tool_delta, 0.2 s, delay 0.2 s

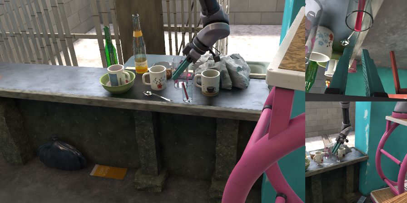R 44 539 1061, -61 78 10, -17 -1 -99, 22. Camera 654, -5 52 85, 100 9 0

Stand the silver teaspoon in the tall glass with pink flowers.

R495500541518513525500
